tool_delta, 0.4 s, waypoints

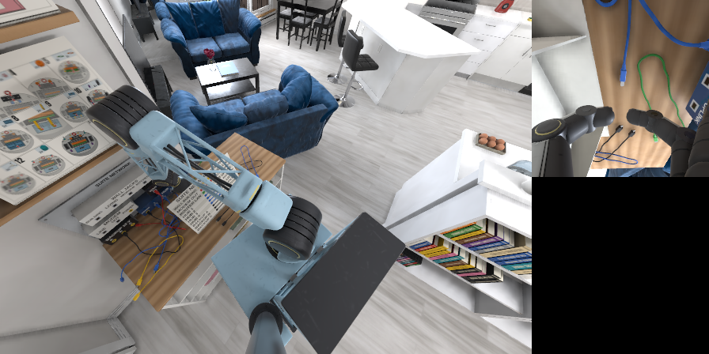R -442 970 526, 17 96 23, -75 -3 66, 16, tips 0 -20 158, 30 125 157, 0 19 160, -30 125 157. Base. Camera 1898, 0 84 54, 100 0 0

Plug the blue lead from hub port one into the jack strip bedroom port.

R510504500498500519501t500499500i500500500m500500500r500501499 B500500500
